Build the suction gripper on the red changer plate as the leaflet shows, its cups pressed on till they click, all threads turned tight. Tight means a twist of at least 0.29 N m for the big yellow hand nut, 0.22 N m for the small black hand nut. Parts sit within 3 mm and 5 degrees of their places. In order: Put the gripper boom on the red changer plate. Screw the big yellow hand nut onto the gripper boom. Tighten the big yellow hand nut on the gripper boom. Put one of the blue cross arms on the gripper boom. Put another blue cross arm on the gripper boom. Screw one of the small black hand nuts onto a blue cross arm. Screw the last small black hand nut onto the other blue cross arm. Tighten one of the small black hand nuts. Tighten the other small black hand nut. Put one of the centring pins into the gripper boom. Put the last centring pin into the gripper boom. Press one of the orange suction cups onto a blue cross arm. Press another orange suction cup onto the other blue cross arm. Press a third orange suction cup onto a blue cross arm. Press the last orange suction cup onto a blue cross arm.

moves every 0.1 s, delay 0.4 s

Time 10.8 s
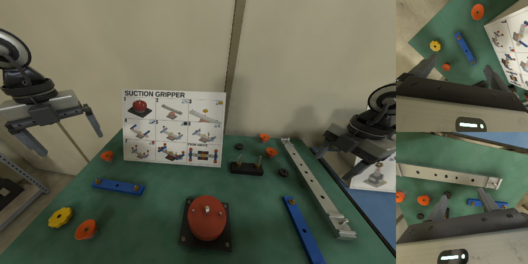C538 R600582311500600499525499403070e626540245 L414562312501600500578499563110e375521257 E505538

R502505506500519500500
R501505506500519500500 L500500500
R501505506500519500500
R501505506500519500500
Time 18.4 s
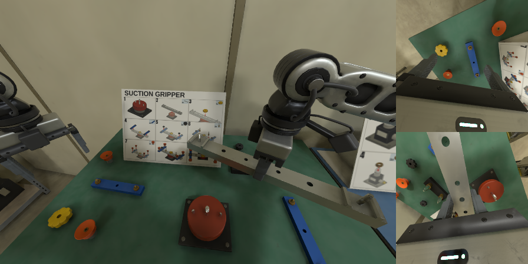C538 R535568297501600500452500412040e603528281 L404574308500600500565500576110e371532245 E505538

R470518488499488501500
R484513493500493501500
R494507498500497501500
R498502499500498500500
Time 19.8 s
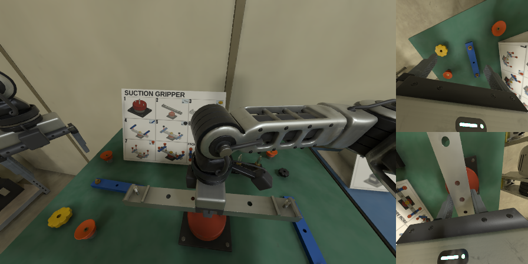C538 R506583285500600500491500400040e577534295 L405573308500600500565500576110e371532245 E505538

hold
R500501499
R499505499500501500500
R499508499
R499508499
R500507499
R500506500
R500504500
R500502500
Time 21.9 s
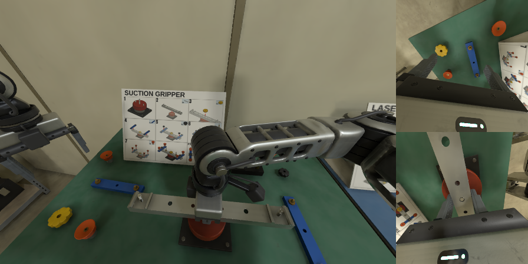C538 R506593285500600500490500401040e577539295 L405573308500600500565500576110e371532245 E505538

hold
R500502500500500500530
hold
hold
hold
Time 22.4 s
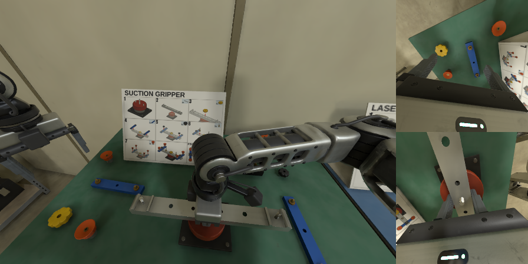C538 R506596285500600500490500401040e577541295 L405573308500600500565500576110e371532245 E505538

hold
hold
R500488500 L498503493500499500465
R502476500 L495508485500497500500
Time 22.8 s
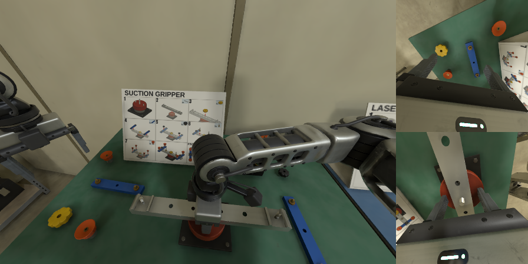C538 R506596285500600500490500401070e577541295 L405573308500600500565500576110e371532245 E505538

R510464500500496500500 L493516477500495500500
R521460501500490500500 L492524474500494500500
R535466502500485500500 L492529473500493500500
R547476502500482500500 L493530474499493500500
R554483502500481500500 L493532476499493500500e504511469
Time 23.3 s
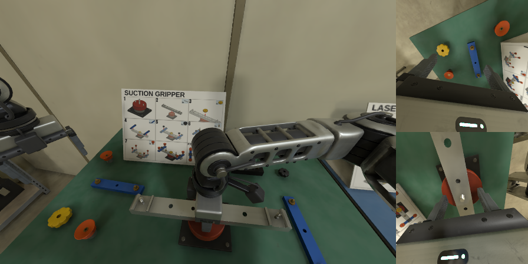C538 R506591285500600500490500401070e577539295 L404575305500600500563500578110e371535242 E505538

R555487502500481499500 L494532479500493500500
R555489502500481499500 L495526485500495500500
R556490503499481499500 L497518491500497500500
R556491503499481500500 L499510497500498500500
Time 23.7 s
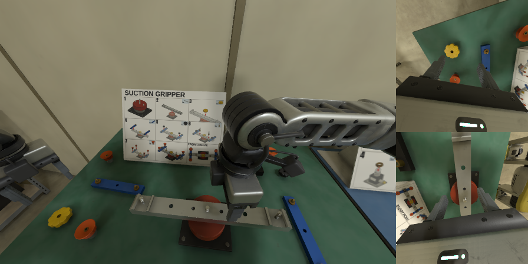C538 R520577285499600500509500400070e592532289 L400586294500600500555500583075e371544229 E505538

R556492502500481500500 L500505499
R556493502500481499500 L500502500
R556495503500481499500
R556496503500481499500
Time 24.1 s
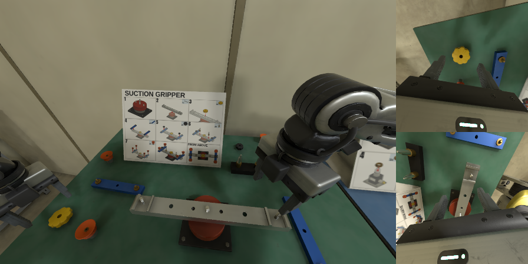C538 R543572287499600500537501407070e613532272 L398598287500600500549500587075e373547220 E505538

R556496503500480499500
R556498503500480499500
R556500503500481499500
R556504502500481500500
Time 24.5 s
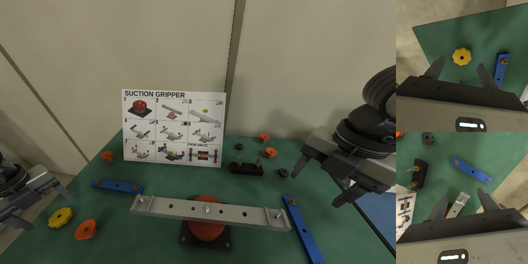C538 R567569288499600500561501421070e626533249 L398599287500600500548500588075e373547219 E505538

R553507502500481500500
R539511502500485499500
R523513502500490499500
R509509501500495499500
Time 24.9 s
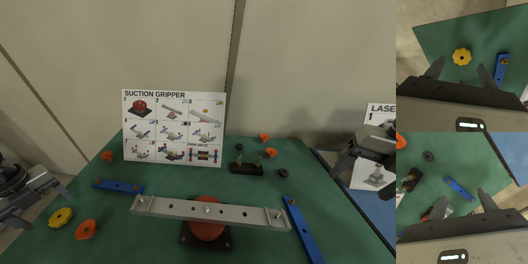C538 R591568289499600500580500441070e630533231 L398599287500600500548500588075e373547219 E505538

hold
R500500500
hold
L500502500
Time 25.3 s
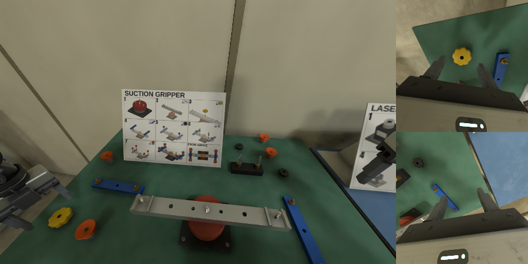C538 R608573289499600500591501459070e630532222 L398599287500600500548500588075e373547219 E505538

L501509500500499501500
L501517499
L500522499
L500522499
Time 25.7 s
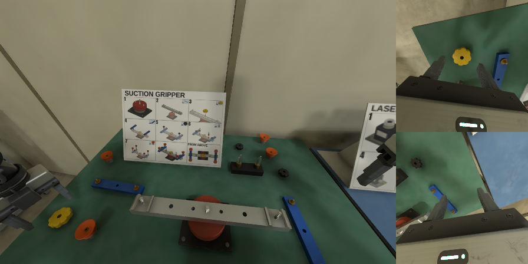C538 R609573289500600500592500460070e630532222 L398599287500600500548500588075e373547219 E505538

L500517500
L500511500
L500506500e499494503
Le499493503
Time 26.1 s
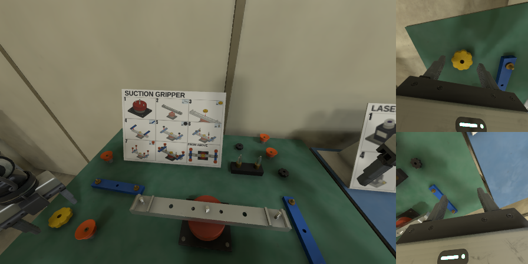C538 R608573289500600500592500460070e630532222 L398607287500600500547500588075e373546220 E505538

hold
L500500500
hold
hold
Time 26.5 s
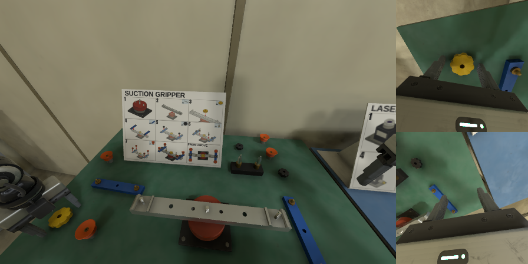C538 R608573289500600500592500460070e630532222 L398611287499600500547500588075e372544221 E505538

L500500500500500500460
hold
hold
hold
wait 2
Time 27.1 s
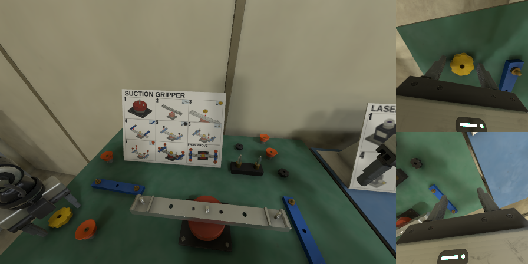C538 R608574289500600500592500460070e630532222 L398611287500600500547500588057e372543221 E505538

L502489501500498500500
L507477502500494500500
L519468506500489500500
L531465510500485499500
L540466512500483499500
L544470511500483500500
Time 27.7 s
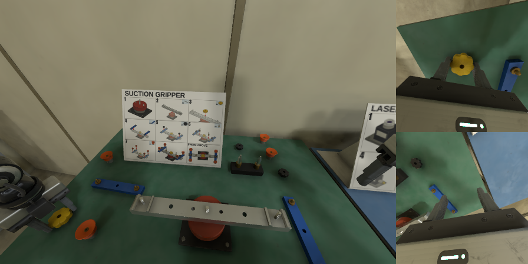C538 R608573289500600500592500460070e630532222 L399610287500600500546500589051e372543221 E505538

L547474510500483500500
L548476509500483499500
L549479508500483499500
L550480506500483500500e515471554
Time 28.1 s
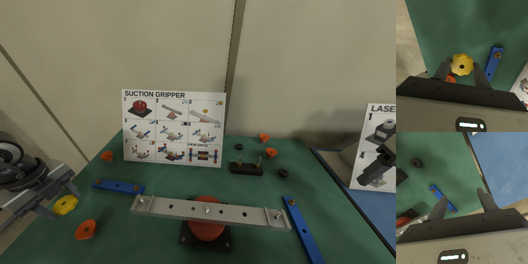C538 R608573289500600500592500460070e630532222 L410596290500600500527500596051e371540230 E505538

L552482504500482500500e523467555
L552483503500482499500e529467551
L552484501500482499500e533469547
L553485499500482499500e539472545
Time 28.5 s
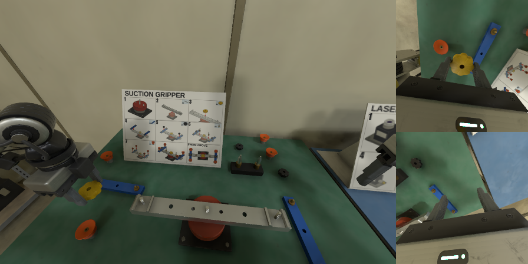C538 R608573289500600500592500460070e630532222 L430585294500600500503500600051e372530252 E505538

L553487497500483499500e544474541
L553489495500483499500e547473535
L553491493500482499500
L554493491500482499500
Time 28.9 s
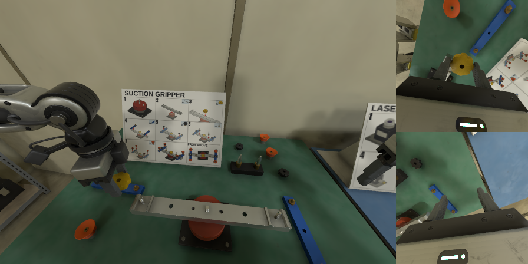C538 R608573289500600500592500460070e630532222 L452578295499600500478500597051e384516274 E505538

L554496489500483499500
L553500487500483499500
L551508485501482499500
L546514485500483499500e554493509
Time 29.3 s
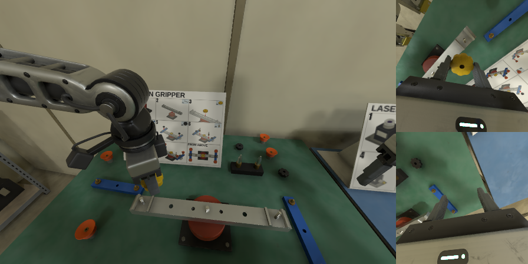C538 R608573289500600500592500460070e630532222 L475573293499600500454500589051e405505290 E505538

L530516490500488499500
L514514496500492499500
L504510500
L501505501
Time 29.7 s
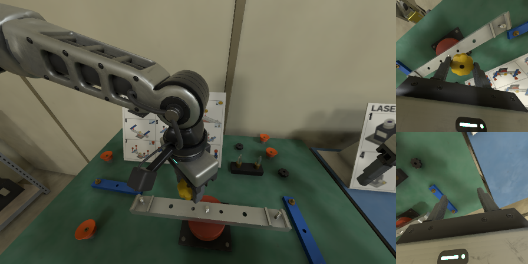C538 R608573289500600500592500460070e630532222 L497573287499600500433499574051e429499298 E505538

hold
hold
hold
hold
